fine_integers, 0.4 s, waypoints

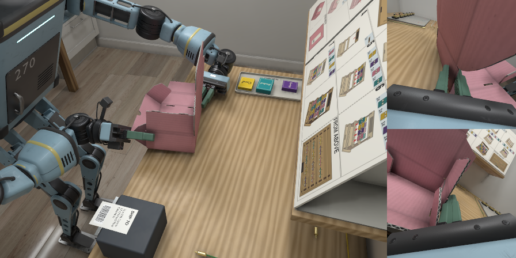R 535 -137 76, 100 9 -1, 7 -68 73, 0. L 620 86 40, -17 -97 -19, -98 17 1, 13. Base. Camera 838 -690 682, -22 69 -69, 96 27 -3
53491,-13714,7568,17298,8536,17884,0,61982,8587,3976,12063,-14284,9886,1340,0,0,0

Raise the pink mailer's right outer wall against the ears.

53518,-12931,7046,14928,10170,14953,1200,61171,7782,3881,11700,-14573,9625,0,7,0,1
